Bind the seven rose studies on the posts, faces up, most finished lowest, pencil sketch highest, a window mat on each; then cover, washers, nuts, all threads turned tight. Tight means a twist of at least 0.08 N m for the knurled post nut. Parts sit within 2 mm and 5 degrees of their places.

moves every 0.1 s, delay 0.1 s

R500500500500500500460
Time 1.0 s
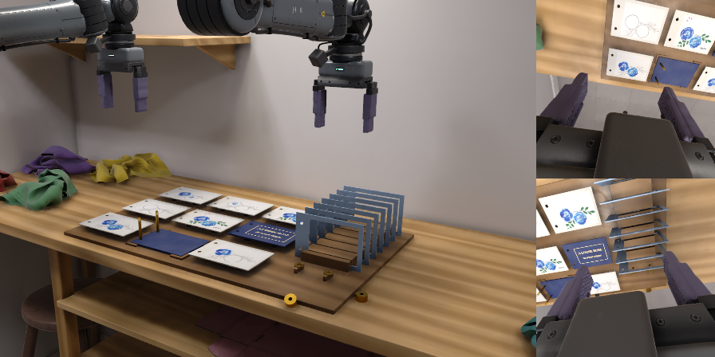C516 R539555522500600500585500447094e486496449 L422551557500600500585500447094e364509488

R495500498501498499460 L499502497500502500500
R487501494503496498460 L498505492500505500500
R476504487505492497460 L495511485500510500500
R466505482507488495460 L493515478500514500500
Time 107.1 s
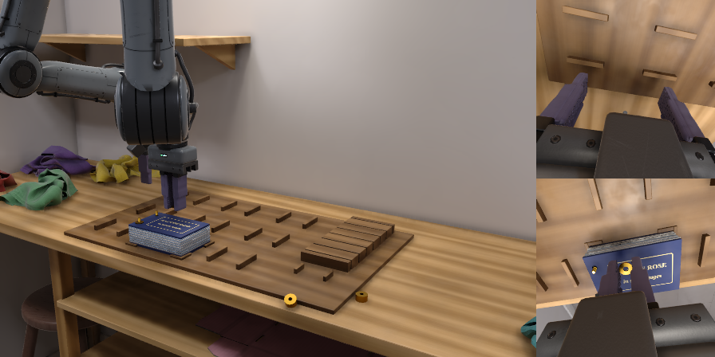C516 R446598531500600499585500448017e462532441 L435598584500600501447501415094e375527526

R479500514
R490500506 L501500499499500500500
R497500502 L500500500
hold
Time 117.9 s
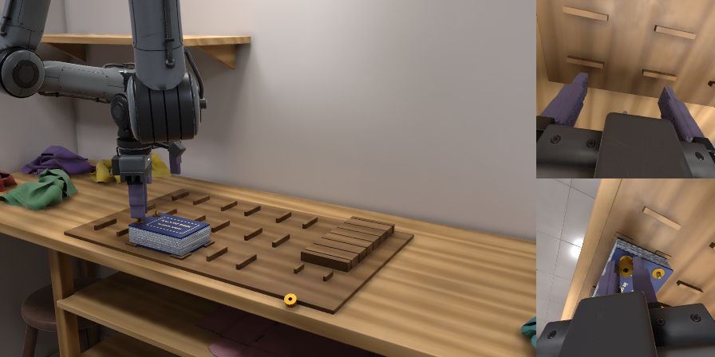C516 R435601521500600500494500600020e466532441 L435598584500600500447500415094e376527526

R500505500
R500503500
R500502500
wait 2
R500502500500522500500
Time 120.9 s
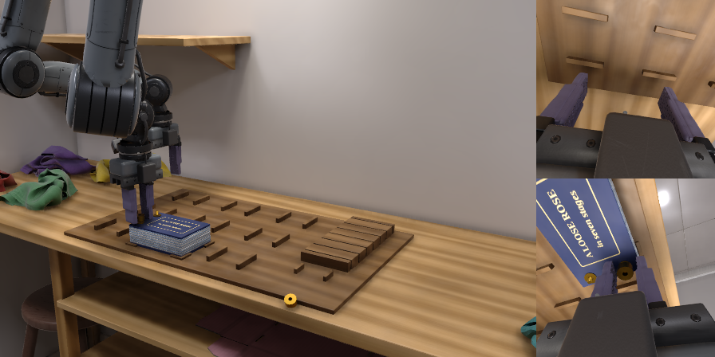C516 R435603520500600500434500425028e445530442 L435598584500600500447500415094e376527526

R501500500500458500500
R501500500500451500500
R500500500500449501500
R499500501500449501500
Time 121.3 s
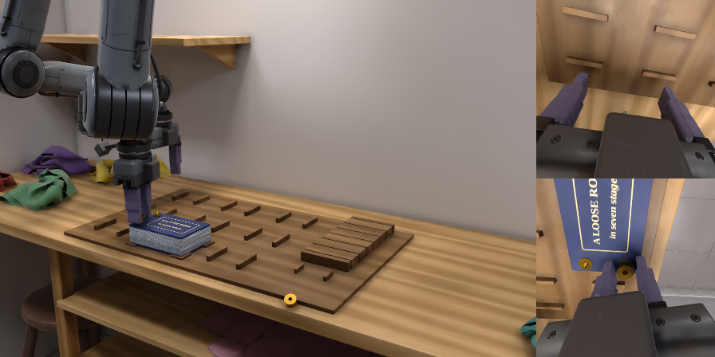C516 R435602521501600500489500401028e454532439 L435598584500600500447500415094e376527526

R500500500500449500500
R500500500500450500500
R501500500500450501500
R500500500500449501500
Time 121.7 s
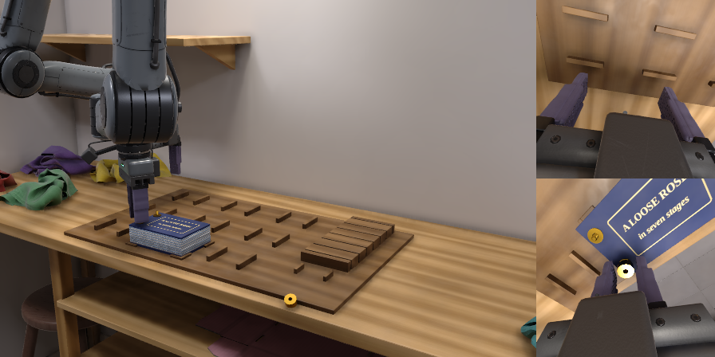C516 R435602521500600500570500428028e459532437 L435598584500600500447500415094e376527526

R499500500500449500500
R500500500500450500500
R501500500500449500500
R500500500500450501500
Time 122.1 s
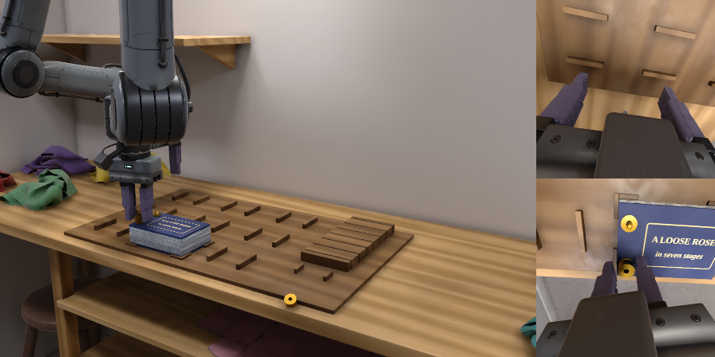C516 R435602520501600500600499499028e463532436 L435598584500600500447500415094e376527526

R499500501500450501500
R499500500500449500500
R500500500500449500500
R501500500500450500500
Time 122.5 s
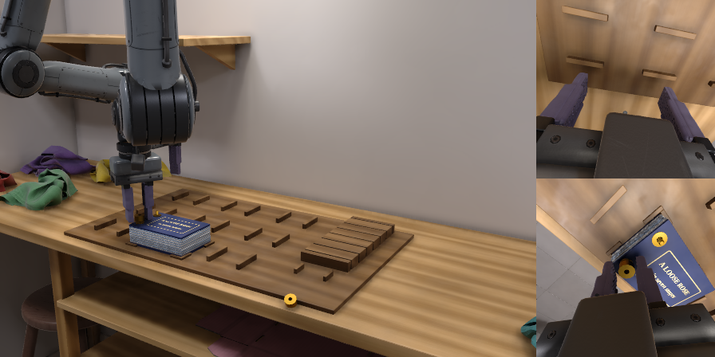C516 R435602520500600500571500570028e465532437 L435598584500600500447500415094e376527526

R500500501500450500500
R499500500500449500500
R500500500500449500500
R501500500499449500500
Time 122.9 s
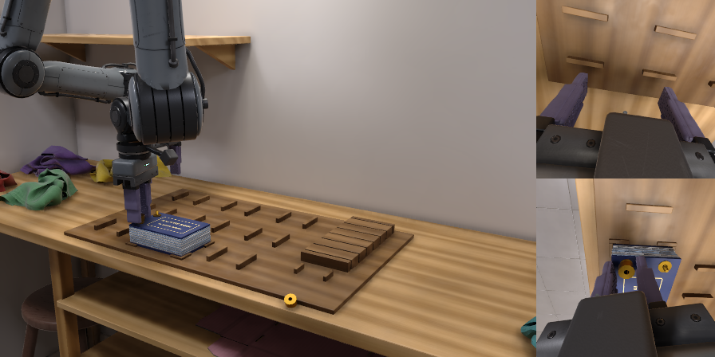C516 R435602521500600501511499599028e468532441 L435598584500600500447500415094e376527526

R500500500499450500500
R499500501500450500500
R500500500500449500500
R501500500500450500500
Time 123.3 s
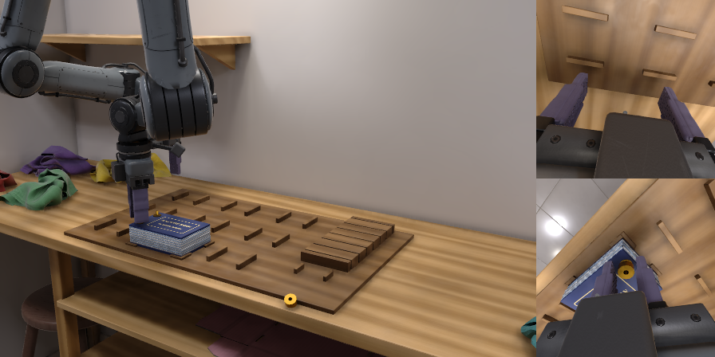C516 R435602521500600501430500572028e472531448 L435598584500600500447500415094e376527526

R500500500500450500500
R500500500499449500500
R500500500499453500484
R500500500499471500500
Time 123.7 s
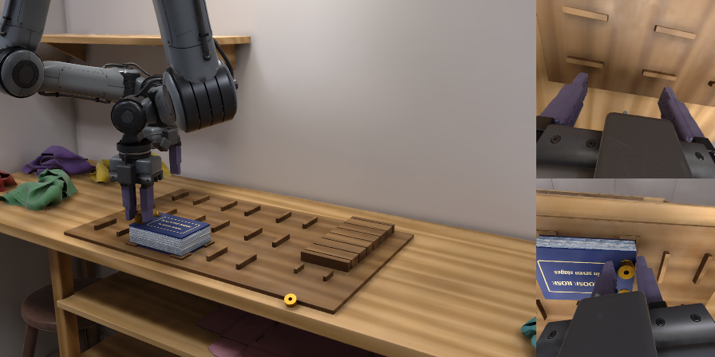C516 R435602521500600500401500512028e480528458 L435598584500600500447500415094e376527526

R500500500500489500500
hold
R500500500500500500500
hold
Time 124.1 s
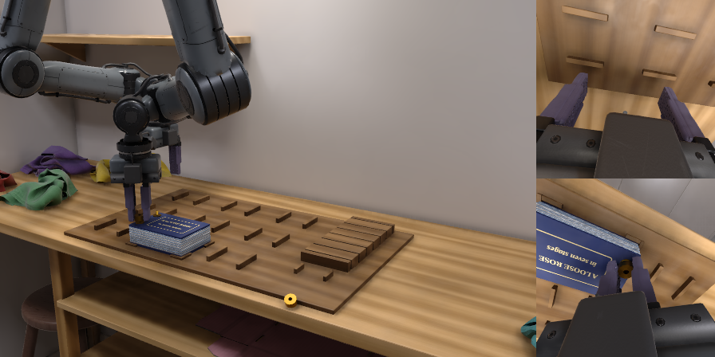C516 R435602521500600500400500494019e481527460 L435598584500600500447500415094e376527526

hold
R500500500500500500492
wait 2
R499500500500522500500
R499500500500544500500
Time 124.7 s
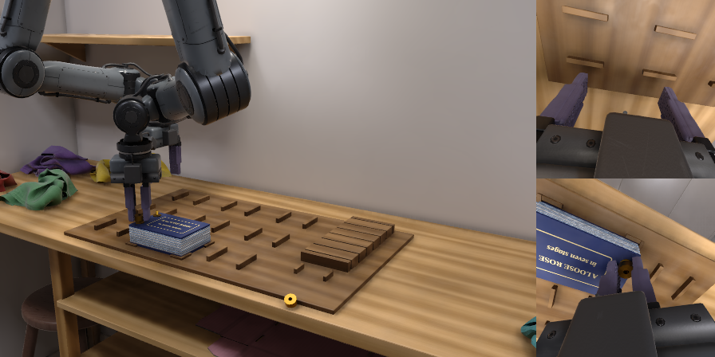C516 R435602521500600500400500498019e480528458 L435598584500600500447500415094e376527526

R499500500500551501500
R500500500500551500500
R500500500500552500500
R500500500500552500500
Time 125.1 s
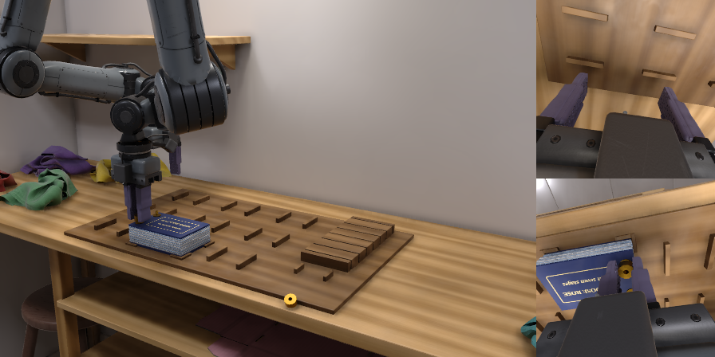C516 R435602521500600500434500575019e472531448 L435598584500600500447500415094e376527526

R500500500500552500500
R500500500500552500500
R501500501500552500500
R501501501500552500500
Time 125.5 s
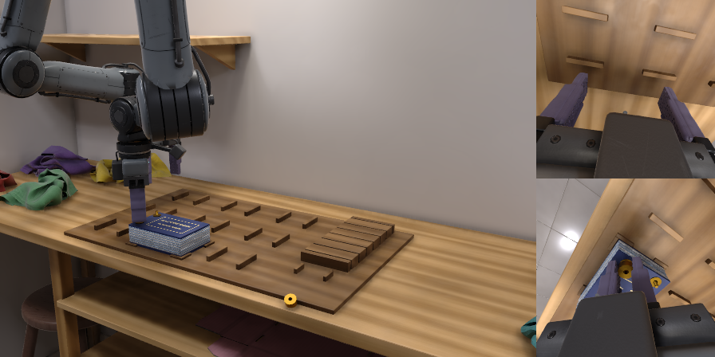C516 R435602521500600500497500600019e467532442 L435598584500600500447500415094e376527526

R501501500501551500500
R501501500501551500500
R501501500500552500500
R501501500500551500500
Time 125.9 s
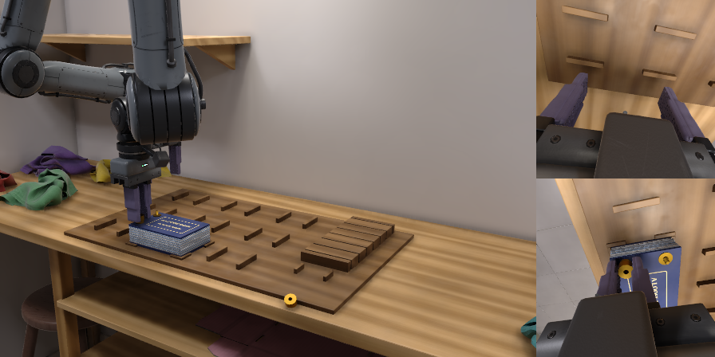C516 R435602521500600500576500565019e465532438 L435598584500600500447500415094e376527526

R502501500500551500500
R502501500500551500500
R502501500500551500500
R502501500500551500500
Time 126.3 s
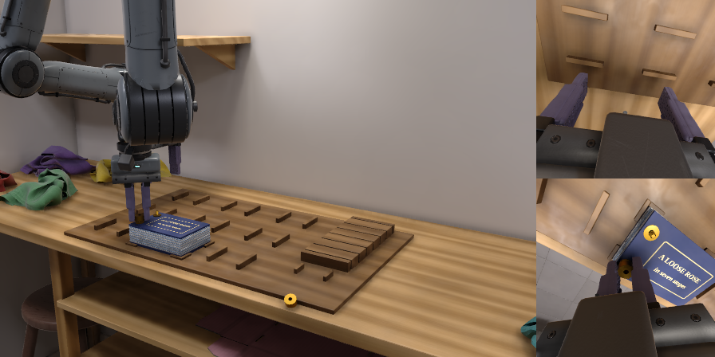C516 R435602521500600500600500493019e463532436 L435598584500600500447500415094e376527526

R502501499500551500500
R502501499500551500500
R501501499500551500500
R501501499500551500500
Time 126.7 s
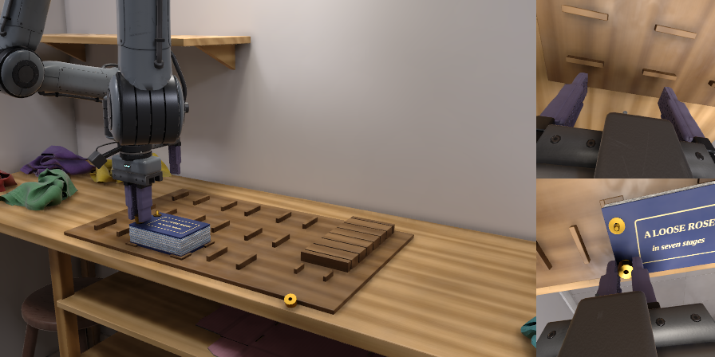C516 R435603521500600500572500431019e459532437 L435598584500600500447500415094e376527526

R501501499500551500500
R501501499500551500500
R500501499500550500500
R500501499500550500500
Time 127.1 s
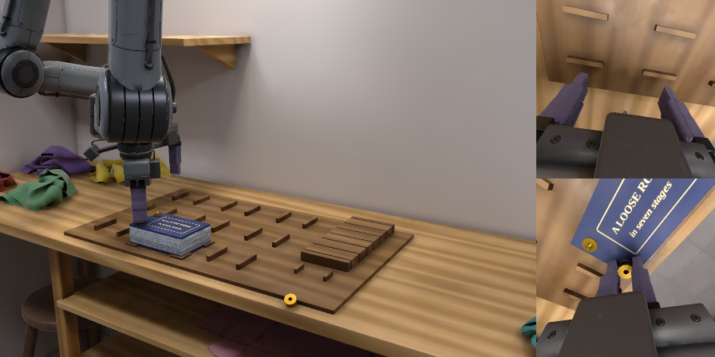C516 R435603521500600500502500400019e454532439 L435598584500600500447500415094e376527526

R500501499500551500500
R500501499500547500510
R500501499500529500509
R500501499500510500500
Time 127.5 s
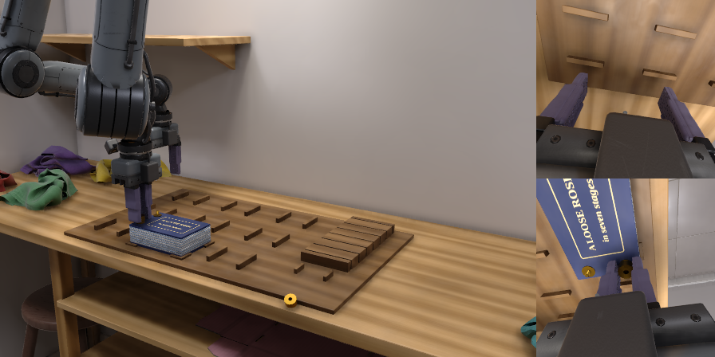C516 R435603521500600500434500425019e445530442 L435598584500600500447500415094e376527526

hold
hold
hold
R499499501500496500500
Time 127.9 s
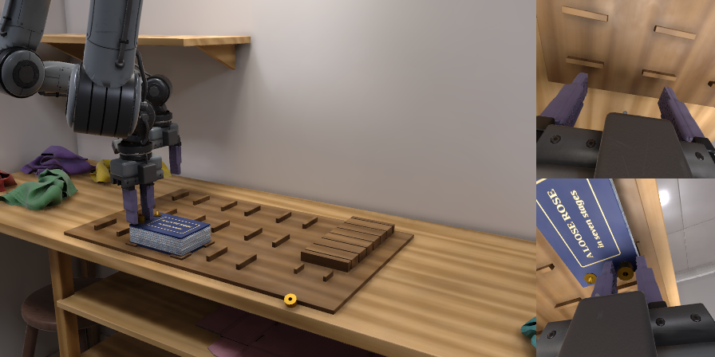C516 R435603520500600500433500426028e445530442 L435598584500600500447500415094e376527526

R500499501500478500500
R501500501500458500500
R501500500500450500500
R500500500500449500500
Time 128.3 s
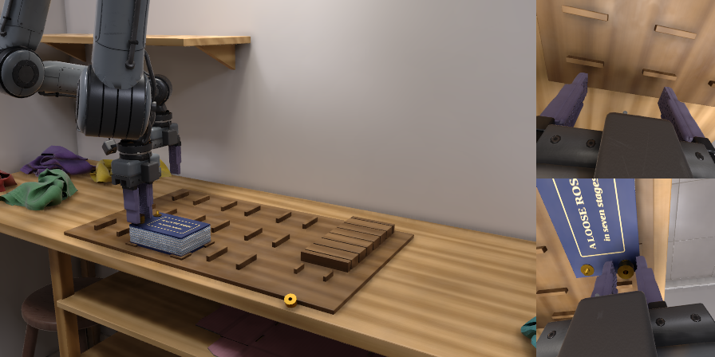C516 R435603521500600500470500405028e452532440 L435598584500600500447500415094e376527526

R500500500500449501500
R500500501500449501500
R500500500500449500500
R500499500500450500500
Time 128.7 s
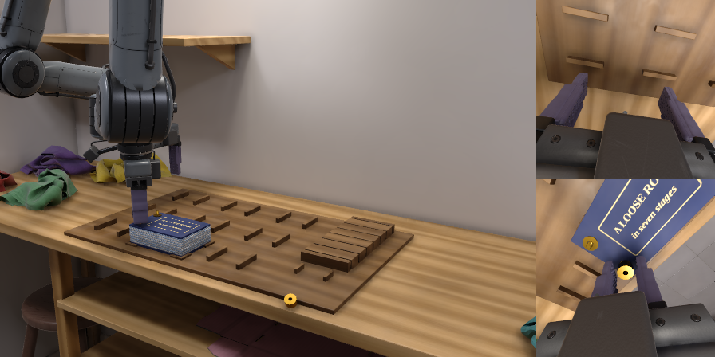C516 R435603521501600500555500417028e459532437 L435598584500600500447500415094e376527526

R500499500500450501500
R499500501500450501500
R500500501500449500500
R500500500500449500500
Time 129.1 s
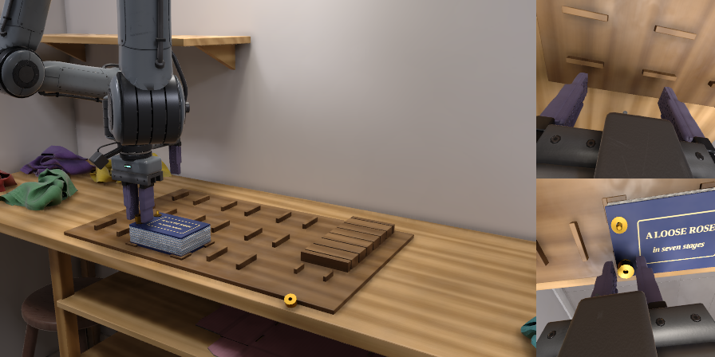C516 R435603521500600500595500470028e462532436 L435598584500600500447500415094e376527526

R500500500500450500500
R499500500500450501500
R500500501500449501500
R500500500500449500500
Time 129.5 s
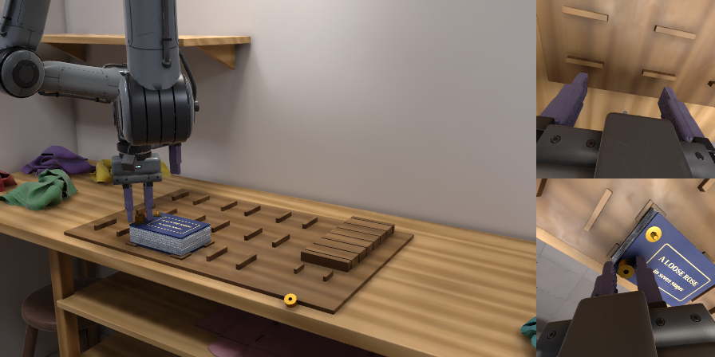C516 R435603521500600500584500554028e465532437 L435598584500600500447500415094e376527526

R500500500500449500500
R499500500500449500500
R499500500500450500500
R500500500500450500500
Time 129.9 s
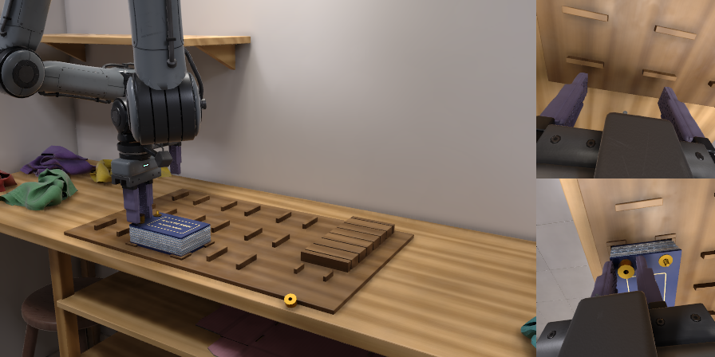C516 R435603521500600501530499595028e467532440 L435598584500600500447500415094e376527526

R500500500499450500500
R500499500499450500500
R500500500500449500500
R500500500500449500500
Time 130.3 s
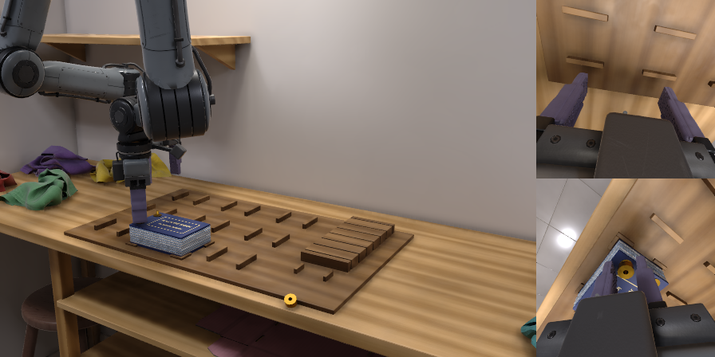C516 R435602521500600501446500584028e471531446 L435598584500600500447500415094e376527526

R501500500500450500500
R499500500500450500500
R500500500499450500500e516494523
R500499501499453500484
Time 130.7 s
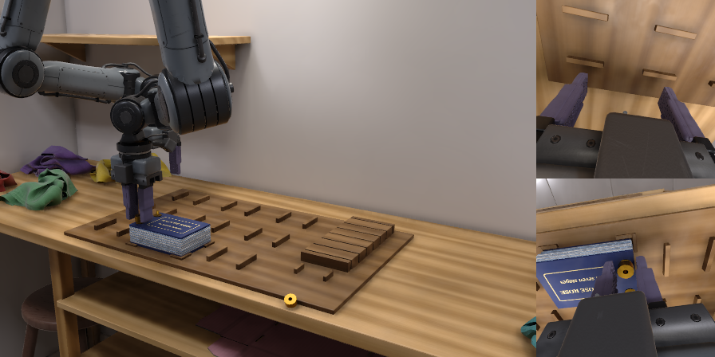C516 R435603521500600501405500531028e478529456 L435598584500600500447500415094e376527526

R500500500499470500500
R501500500500488500500
hold
hold
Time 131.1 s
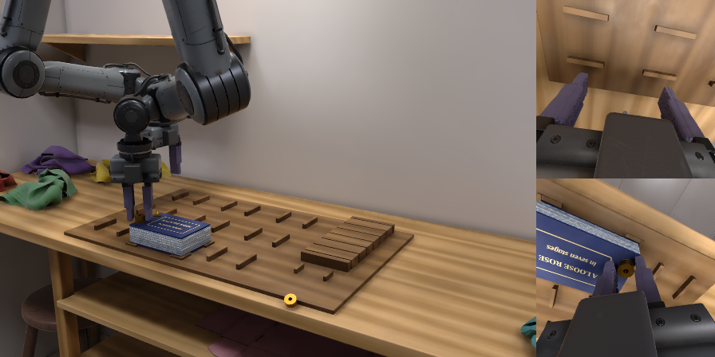C516 R435602521500600501400500493019e482527460 L435598584500600500447500415094e376527526

hold
R500500500500500500492
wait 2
R499500500500522500500
R499500500500544500500
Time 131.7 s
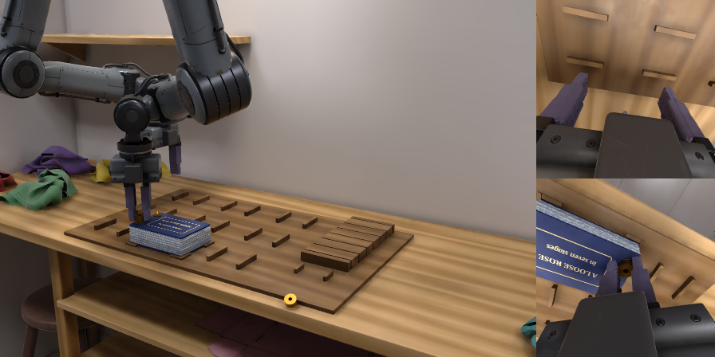C516 R435602521500600500400500507019e480528459 L435598584500600500447500415094e376527525

R499500500500551501500e477509474
R500501500500552501500
R500501500500552500500
R500501500500552500500
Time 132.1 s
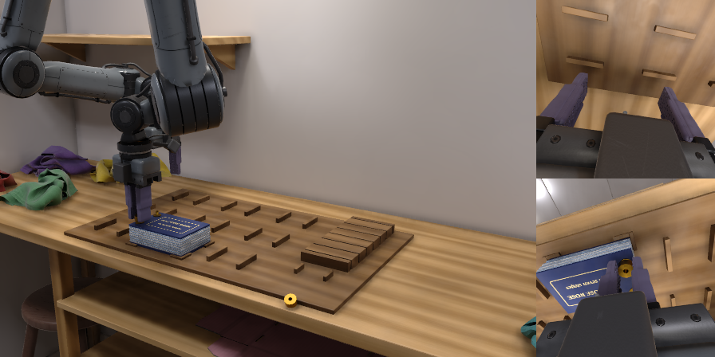C516 R435602521500600500442500581019e471531448 L435598584500600500447500415094e376527526

R500501500500552500500
R500501500500552500500
R500501500500552500500
R500501501500552500500
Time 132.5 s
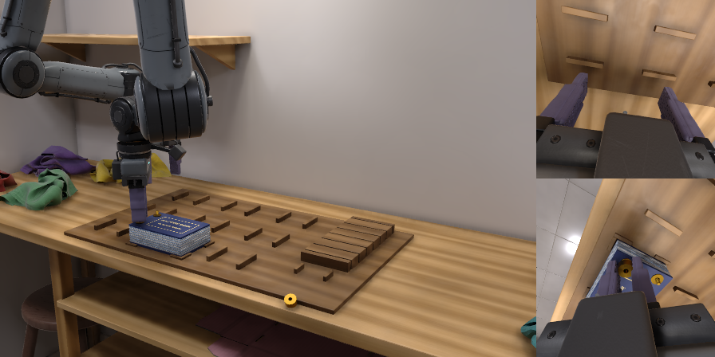C516 R435602521500600500507500600019e467532441 L435598584500600500447500415094e376527526

R501501501500552500500
R501501501501552500500
R501501501501552500500
R501501501500551500500
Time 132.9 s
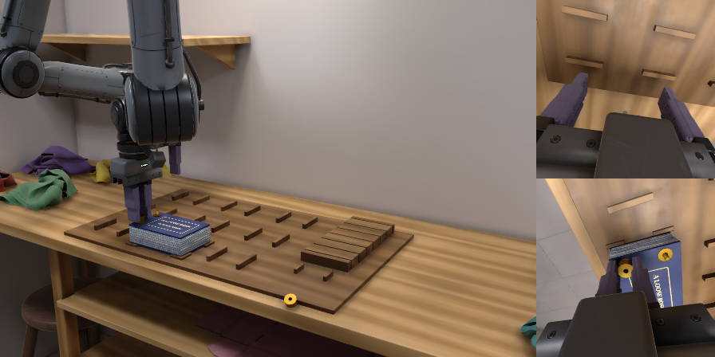C516 R435602521500600500581500558019e465532438 L435598584500600500447500415094e376527526

R501501501500551500500
R502501501501552500500
R502501501501552500500
R502501501500552500500
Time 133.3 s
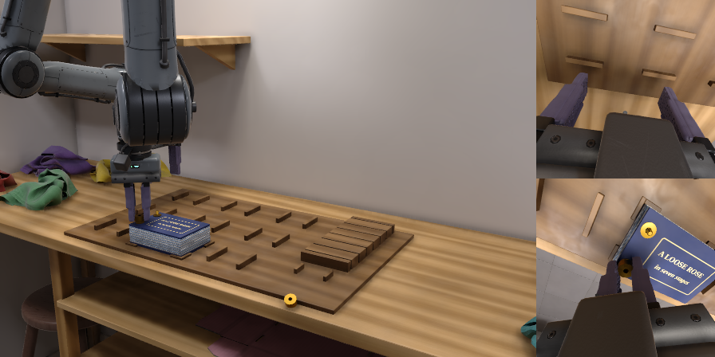C516 R435602521500600500599500484019e463532436 L435598584500600500447500415094e376527526

R502501500500552500500
R502501500501552500500
R502501500500552500500
R502501500500552500500
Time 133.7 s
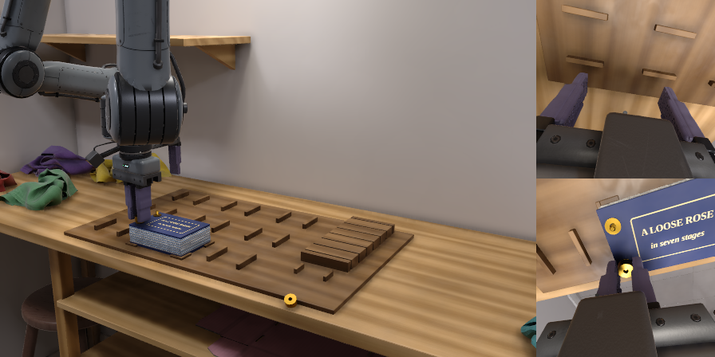C516 R435602521500600500566500425019e459532437 L435598584500600500447500415094e376527526

R502501500500551500500
R502501500500551500500
R502501500500551500500
R501501499500551499500
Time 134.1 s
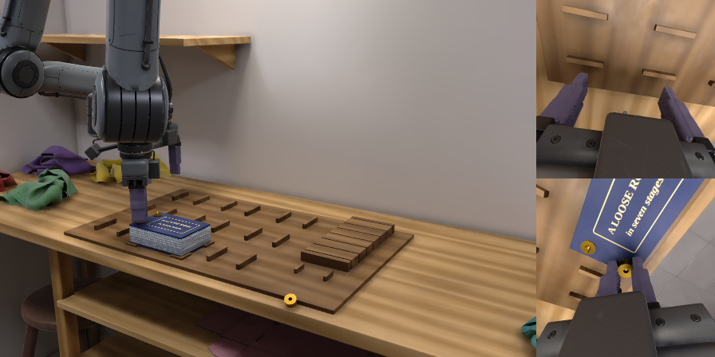C516 R435602521499600500493500400019e453532439 L435598584500600500447500415094e376527526

R501501499500551499500
R501501499500548500510
R501501499500529500509
R501501499500509500500
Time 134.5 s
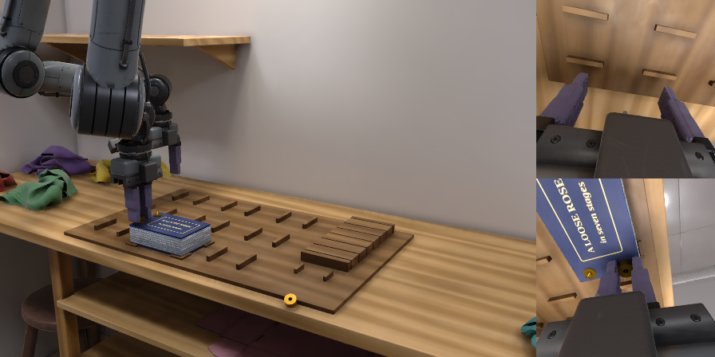C516 R435603521500600500433500425019e445530442 L435598584500600500447500415094e376527526

hold
hold
hold
R499500501500496500500
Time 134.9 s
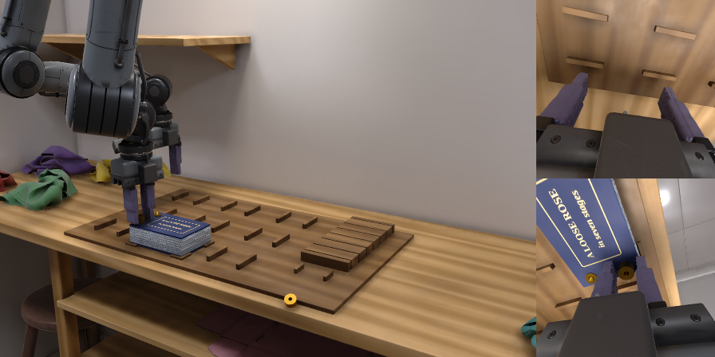C516 R435603521500600500434500425028e445530442 L435598584500600500447500415094e376527525

R499500501500478500500
R500500501500458500500
R501499500500450500500
R500500500500449500500
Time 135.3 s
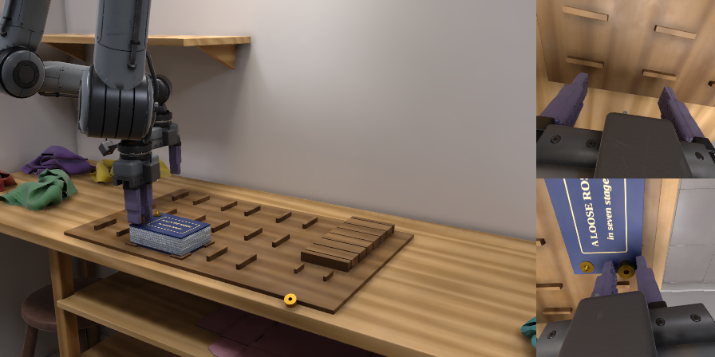C516 R435603521500600500490500401028e452532440 L435598584500600500447500415094e376527526

R500500501500449500500
R500500501500449501500
R500499500500449501500
R500500500500450500500
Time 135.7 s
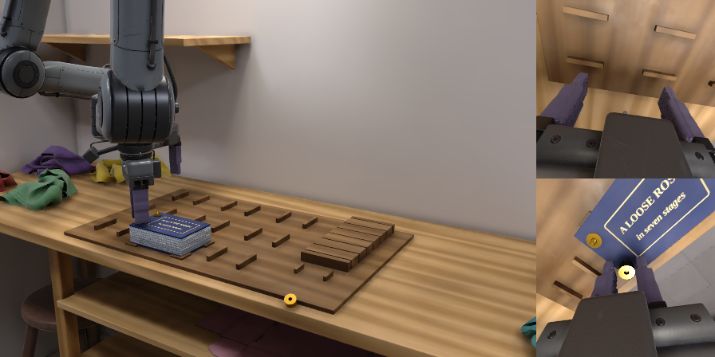C516 R435603521500600500563500422028e458532437 L435598584500600500447500415094e376527526

R500500500500450500500
R500500501500449501500
R500500501500450500500
R500500500500450500500
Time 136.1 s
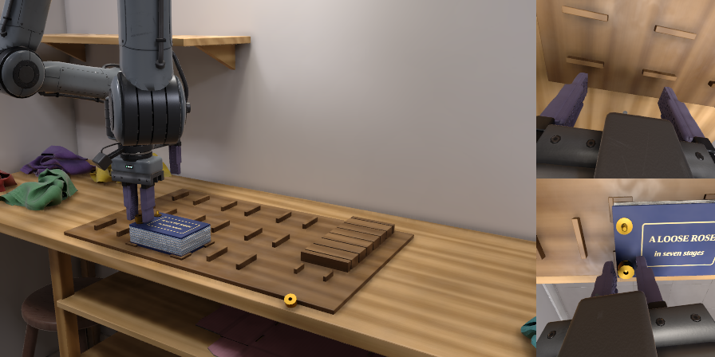C516 R435603521501600500599499489028e462532436 L435598584500600500447500415094e376527526

R500500500500449500500
R499500500500449500500
R499500500500449500500
R500500500500450501500
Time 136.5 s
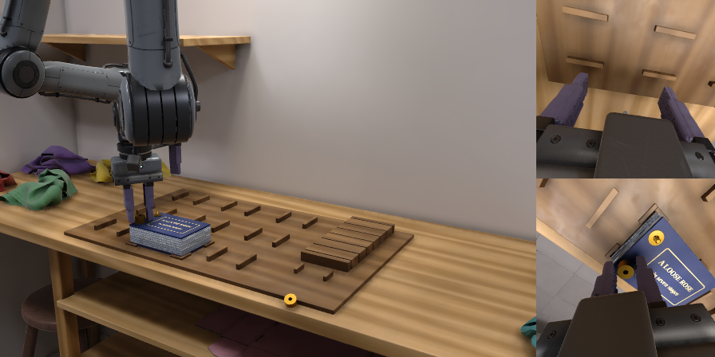C516 R435603521501600500584499555028e465532437 L435598584500600500447500415094e376527526

R500500500499450501500
R499500500499449500500
R500500500500449500500
R500500500500449500500
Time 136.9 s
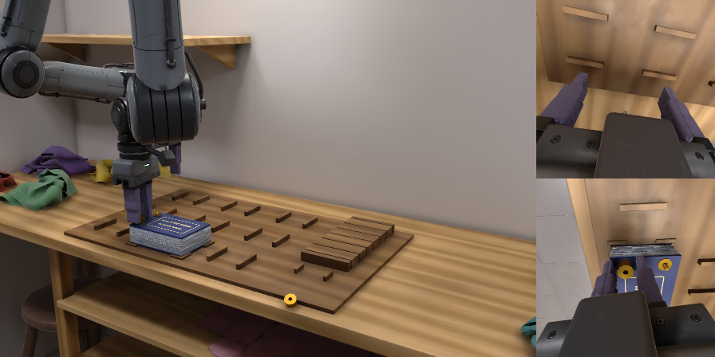C516 R435603521500600500521500598028e467532440 L435598584500600500447500415094e376527526

R500500500500450500500
R500500500500450500500
R500500500500449500500
R500500500500449500500
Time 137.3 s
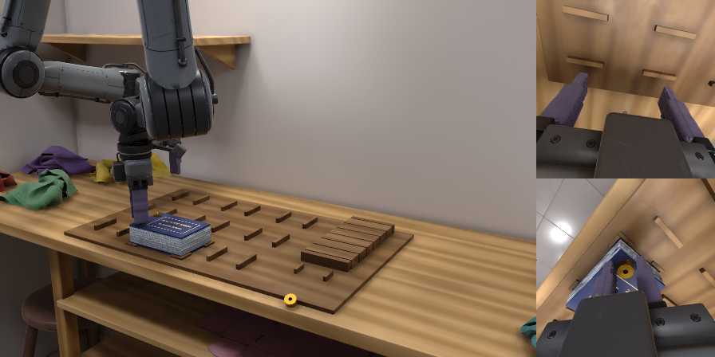C516 R435603521500600501438500578028e471532446 L435598584500600500447500415094e376527526

R500500500499450500500
R500500500499450500500
R500500500500449500500
R500500501500453500484
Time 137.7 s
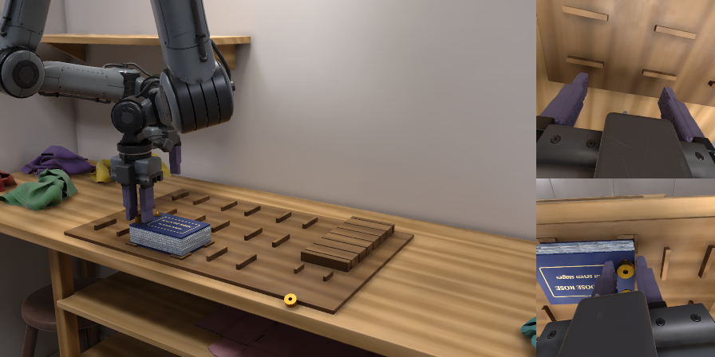C516 R435603521500600501401500512028e479529456 L435598584500600500447500415094e376527526

R501500500499471500500
R499500500499489501500
hold
R500500500500500500500
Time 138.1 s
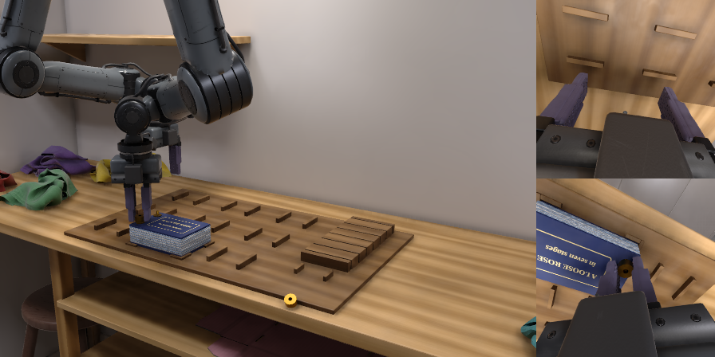C516 R435603521500600500400500494019e482527461 L435598584500600500447500415094e376527526

hold
R500500500500500500492
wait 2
R500500500500522500500
R500500500500544500500e480510477
R500500500500551500500
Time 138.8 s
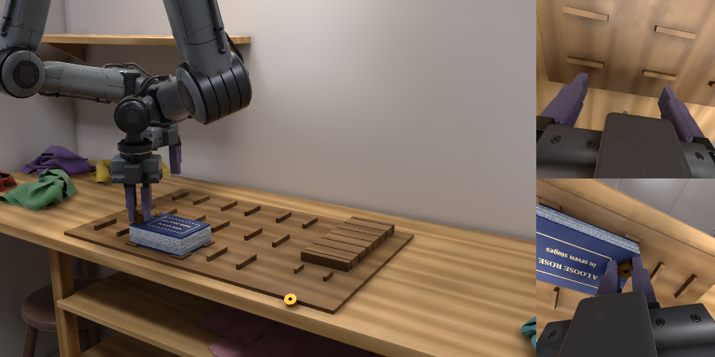C516 R435603521500600500403500526019e478529456 L435598584500600500447500415094e376527525

R500500500500551500500
R500500500500552500500
R500500499500552500500
R500500499500552500500
